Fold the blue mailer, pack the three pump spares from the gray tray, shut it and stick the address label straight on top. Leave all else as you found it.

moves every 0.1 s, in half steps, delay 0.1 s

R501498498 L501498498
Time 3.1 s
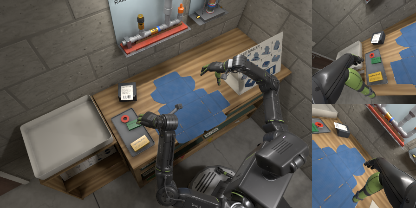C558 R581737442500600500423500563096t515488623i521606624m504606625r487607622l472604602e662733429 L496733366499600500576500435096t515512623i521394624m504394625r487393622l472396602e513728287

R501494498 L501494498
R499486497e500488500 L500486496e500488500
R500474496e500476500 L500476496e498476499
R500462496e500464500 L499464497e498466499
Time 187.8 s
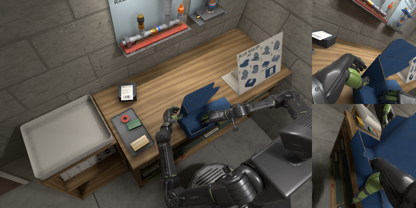C558 R589796396492600502401492513096t516487623i521606624m504607625r488607622l472605602e690744412 L536763398576546545550502414027t515471623i521429625m504428625r488431621l473429609e526762285

R508524503 L509490430495518527500t500515501i500491500m500491500r500488500l500490500
R508514503t499501500m499493503 L524496439493522529500m500496500l500495500
R508494503 L537500450493524526500t500508500l500493500
R506470502494504484500t500502501i500498501m499490502r500498500l500498501 L544504457491526525500
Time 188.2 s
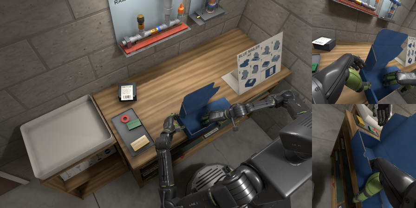C558 R590796395494600502401494513096t515488623i521606624m503608626r488607622l472605602e690743412 L538762383570563533537507407054t515487625i521418625m504418625r488417621l473416609e521756273

R501450503494510484500m500490501 L544506464491528525500
R493436503495518482500t500504502m501500499 L545504469493528526500
R491438504493524477500t500506502m501506498r500497500l500499501 L542502479493526526500
R490442505492526476500t500512502i499497501m501505498r500495500l500497502e436468523 L538502493492526523500
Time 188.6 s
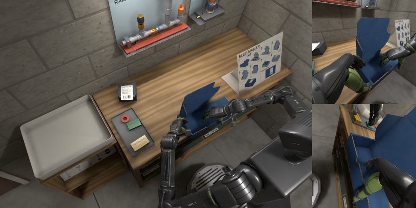C558 R590786396506600497403507523096t515491624i521604625m503599627r488605622l472602603e685740415 L547764375562577515517506402057t514489624i521417625m504417625r488416621l473414609e517751271

R493444512492526476500t500503500i500495500m500499498l500499501 L536504504492528523500
R498450515492522479500t500502499i500495500m500497499r500496500l500498501 L535506508492528523500
R514462523490508489500t500500499i500496500m500495500r500496500l500496502 L535504508492528523500
R534474533488490500500t500503500i500495500m500494500r500496500l500496502 L535504508492528523500
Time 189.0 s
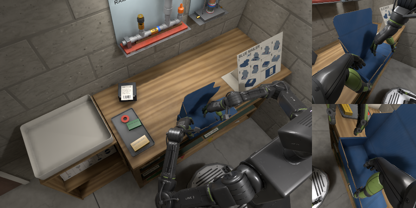C558 R589775399522597489411524537087t515497625i521598625m504600625r488599622l472600605e673733420 L554766375548588499495501400057t514489624i521417625m504417625r488416621l473414609e515750280

R549486543487478509500t500505500i500494500r500496500l500495502 L535504508494528525500
R556492547486472515500i500493500m500493500r500494500l500496502 L536506506494528525500
R556496550487472518500t500504500m500495500r500496500 L535506508494526525500
R552496549487474518500t500504500i500495500m500495500r500496500l500493502 L534506510494524525500t501501500i500499500m500499500
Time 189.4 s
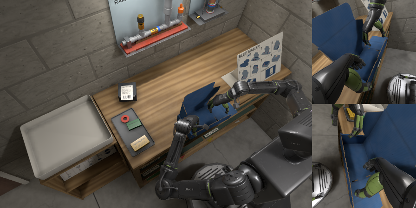C558 R599772408517597482404521520075t515502625i521591625m504593625r488593622l472594608e687729419 L561768377529595486474493404057t514489624i521417625m504417625r488416621l473414609e515750293

R541498540488488516500t500504500i500495500m500495500r500496500l501495501 L533512516498516522500
R529500533489508514500t500504500i500495500m500495500r500496500l501494501 L529520525503504521500t500502500r500499500l500499500
R523502524488522511500t500504500i500496500m500495500r500495500 L524528537510490518500i500499500m500499500
R516502520488530511500t500504500i500496500m500495500r500495500l500497500 L522534547515478517500t500502500i500498500m500498500r500498500l500498500
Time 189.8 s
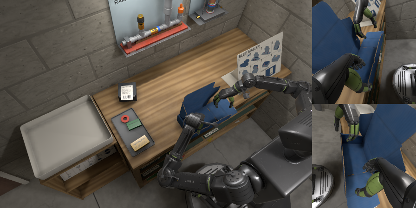C558 R606772417506596474402511515065t515506625i521585625m504586625r488588622l473587609e701728416 L566772382512598484469488406059t515490624i521416625m504416625r488416621l473413609e517750305

R513504520491534511500t500504500r500495500 L519540552518474516500
R513504520491536511500t500501500i500499500m500499500r500496500l500498500 L516544553519476515500
R513504517488536511500t500507500i500496500m500498500 L506552551515482510500
R513504517488536511500t500501500i500499500m500499500r500497500l500498500 L492566547510488506500
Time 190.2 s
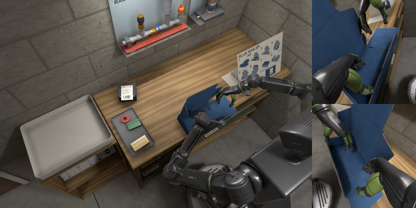C558 R609773421488593465410505543057t515511625i521582625m504583625r488582622l473584609e711727411 L570782395502600498487498401064t515494624i521415625m504415625r488414621l473412609e526757311

R512504519491536511500t500505500i500497500m500498500 L488562535
R513502517491534511500t500501500i500499500m500499500r500497500l500498500 L488550519
R514502516491534511500t500506500i500497500m500499500 L490540508
R512502515490536512500t500500499i500499500r500498500l500498500 L493532503
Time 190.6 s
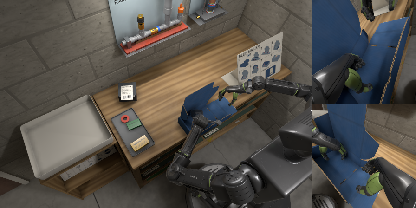C558 R611774425473589463422502562051t515514625i521580625m504581625r488580622l473582609e716727408 L568793401500600500490500401062t515492624i521415625m504415625r488414621l473412609e529760311

R511504516490536512500t500505500i500497500m500498500 L497530501
R512504519489534510500t500501500i500499500m500499500r500498500l500498500 L498532499
R508506521488534511500t500505500i500497500m500499500 L497538498
R503506525488534511500t500499500i500499500r500498500l500498500 L495544497m500497501
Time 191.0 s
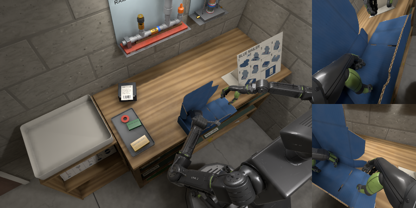C558 R613774429456583465441502580046t515518624i521577625m504580625r488578622l473580609e721726404 L568795402501600501490501401063t515495624i521416625m504417624r488415621l473412609e530761311

R482508536485528512500t500505500i500497500m500498500e491512504 Lt501496501r499498500
R458508552485522512500t500501500m500495500r500497500l500497500 Lt501494501i500496501
R442506570488512511500t500501500i500498500m500495500 Lm501495502
R433504580494502510500t500502500i500498500m500499500 Lt501493501
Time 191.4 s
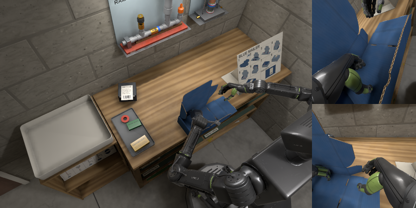C558 R608776438442575467457506590040t515521624i521574625m504577625r488575622l473577609e718729405 L568795402501600501490502401063t514496624i521418625m504417625r487415622l473412609e530761311

R430506584501496506500t500499500i500499500m500498500 Lt501492501i501494501m501494502r500498500
R431510579508492503500t500497500i500503500m500501500r500503500l500503500 Lt501491501
R434524555509492501500t500496500i500503500m500501500 Lt501490501i501493500m500493501
R438542527508494498500l500502500 Lt501489501i500492500m500493501r499498500
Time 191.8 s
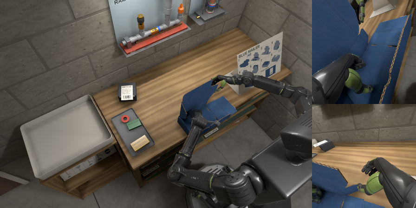C558 R593777455440572466453503588041t515519624i521575625m504575625r488576622l473578609e702736412 L568795402501600502490502401063t515496624i521418626m504417625r488414622l473412609e530761311

R453546503507496497500t500497500i500502500m500502500r500502500l500502500 Lm500492501
R469536492506498499500t500498500 Lt501488501i500492500
R483522494l500501500 Lt501488500i500491499
Lt501491500
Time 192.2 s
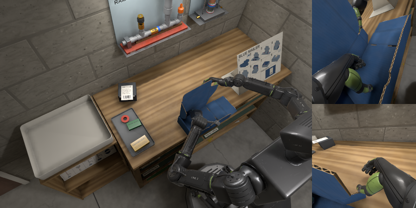C558 R585785455441574467451500587046t515516624i521577625m504577625r488578622l473580609e691741413 L568795402501600501489501401064t515495625i521417626m504415625r487413622l473412609e530761311

L496546495t500493500i500499500m500500501r500501500
Lt500489500i500510500m500502500
Lt501484500i500513500m500503500
hold
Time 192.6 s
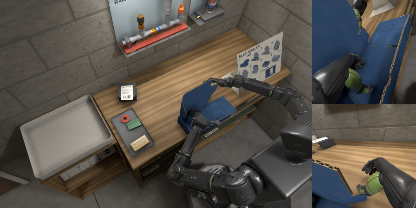C558 R584785455441574467451500587047t515516624i521578625m504578625r488578622l473580609e690742413 L568795403500600501490501401067t515496624i521412625m504416624r487415622l473412609e530761312

R496502502
R495504504
R494506506
Lt501485500i500507500
hold
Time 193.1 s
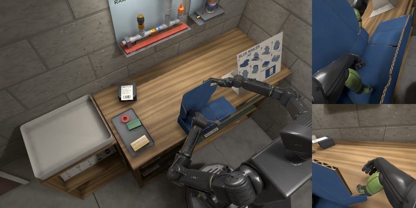C558 R584786455441574467451500587047t515516624i521578625m504578625r488578622l473580609e690742413 L568795403501600501490501401066t515497624i521414625m504417624r487415622l473412609e530761312

Lt501486500
Lt501488501i500505501m500501501
R501500498500498500500 Lm500500501
R508500495500494500500 Lt501489501
R520502487497492501500 Li500504500
R533502478497492501500t500499500i500501500m500501500r500501500l500501500 Lt501485500i500506500m500501500
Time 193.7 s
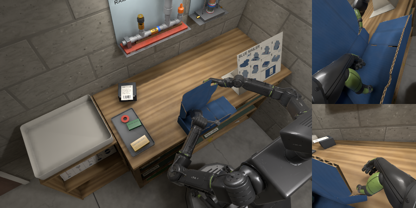C558 R585786454442574466449499586047t515516624i521578625m504578625r488578622l473580609e691742412 L568795403501600502490502401066t515497624i521415625m504417625r487415622l473412609e530761311

R534502469496492507500t500498500i500502500m500502500 Lt501483500i500507500
R527502465490494515500i500501500m500501500
R516504463484496521500t500496500i500502500m500502500r500502500l500502500
R506502461481498526500i500501500m500501500r500501500l500501500
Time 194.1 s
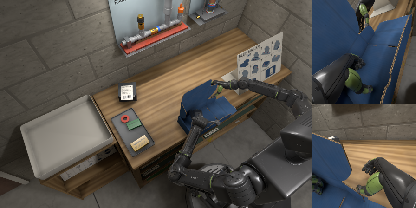C558 R592786447440569460445499583049t515515624i521579625m504579625r488579622l472581609e699742409 L568795403501600502490502401066t514497624i521415625m504417625r487415622l473412609e530761311

R494504461481500530500t500495500i500502500m500502500r500502500l500502500
R487504461480502532500t500497500i500501500m500501500r500501500l500501500
R480506461479502529500e496548462 Lt501484500i500506500
R471506460481502526500t501499500i500499500m500499500r500499500l500499500
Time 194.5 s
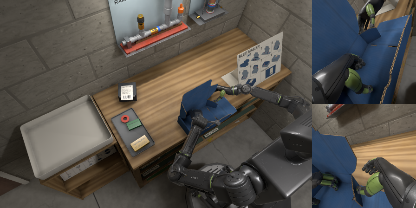C558 R592785439427549452445499583053t514513624i521580625m504581625r488581622l472583609e703751401 L568795403501600502490502401066t514497624i521415625m504417625r487415622l473412609e530761311

R466504464484502521500t501502500r500496500l500496500
R466504471490500515500t501508500i500496500m500498500r500494500l500494500 Lt501485500
R468504480495500508500t501513499i500494500m500497500
R473504487t501515498i500493499m500496499r500497500l500497500 Lt501486500
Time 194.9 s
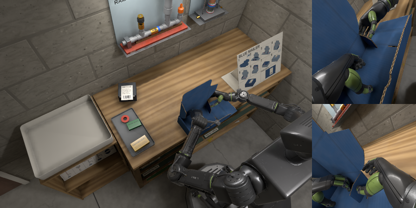C558 R586785431420531449446499584050t514515624i521579625m504580625r488577622l472579609e699760395 L568795403501600502490502401066t514497624i521415625m504417625r487415622l473412609e530761311

R478500493t501505499i500497499r500497500l500497500
R479500496m500499500 Lt501487500i500505500
R481502497t501501500i500498500m500497500r500495500l500495500 Lt501488500m500500501
R484502499 Li500504500
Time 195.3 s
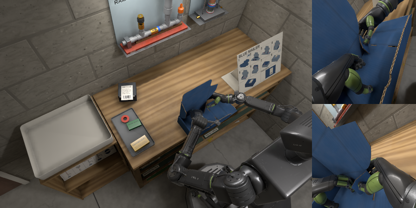C558 R581785428420529448446499584035t515525623i521573625m504576625r488573622l472575609e697761395 L568795403501600502490502401066t514497624i521415625m504417625r487415622l473412609e530761311

R487502501 Lt501490500
R487502501t500503500i500498500m500498500r500498500l500498500 Li500503500
R489502502i500498500m500498500 Lt501492501m500499501
hold
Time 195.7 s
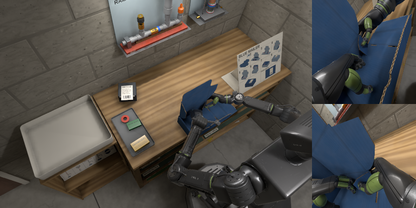C558 R579785427420529448446499584032t515526623i521571625m504573625r488569622l472571609e695761395 L568795403501600502490502401066t514497624i521415625m504417625r487415622l473412609e530761311

Rt500503500i500498500m500498500r500498500l500498500 Lt501493501
Ri500498500m500498500
R496502502t500503500m500498500r500498500l500498500 Lt501492501
Rt500503500i500498500m500498500r500498500l500498500 Lt501490501
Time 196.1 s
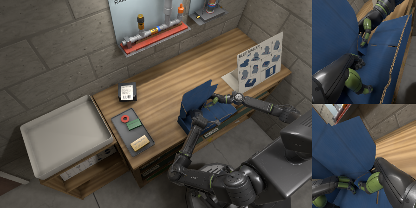C558 R578785428420529448446499584027t515528623i521568625m504571625r488567622l472569609e694761395 L568795403501600502490502401066t514497624i521415625m504417625r487415622l473412609e530761311

Rt500505499i500497500m500498500r500498500l500498500 Li500504500
R496502502t500506499i500497500m500497500r500498500l501498500 Lt501489500
Rt501507499i500496500m500497500r500498500l501498500 Lm500500501
Rt501507498i500496499m500497499r500498500l500498500 Lt501488500
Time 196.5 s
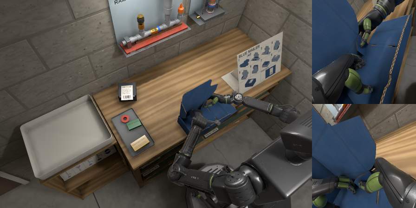C558 R578785427420529448446499584020t515532623i521565625m504568625r488565622l472567609e694761395 L568795403501600502490502401066t514497624i521415625m504417624r487415622l473412609e530761311

Rt501508498i500496499m500497500r500497500l500497500 Lt501489501
Rt501508498i500496499m500496500l500497500 Lt501490501
Rm500497500 Lt501491501i500503501m500499501
Rt500506499i500496500m500497500r500498500l500498500 Lt501492501
